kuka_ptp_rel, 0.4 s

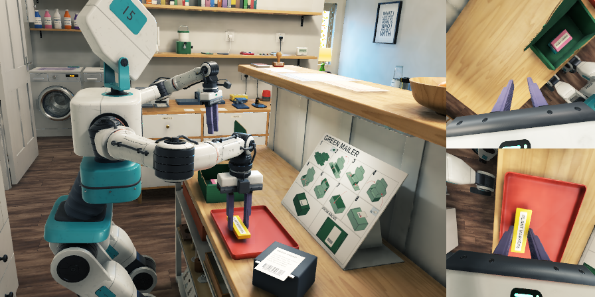R joints 99 62 -103 112 92 -84 -44, 423 -296 832, 1 0 -100, 100 5 1, 38. L joints 96 55 -71 103 -82 108 -166, 451 267 987, 7 -5 -100, -59 -81 0, 38. Torso joints 276. Base. Camera 132 -1316 1400, 22 93 -29, 98 -22 3

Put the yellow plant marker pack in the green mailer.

R: PTP_REL {A1 7.10, A2 -8.00, A3 5.24, A4 -1.13, A5 9.15, A6 -8.16, A7 7.59}
R: GRIP(27.0)
L: PTP_REL {A1 -0.26, A2 0.10, A3 -0.10, A4 0.11, A5 -0.18, A6 -0.26, A7 -0.06}
SET_torso({t1 2.1})
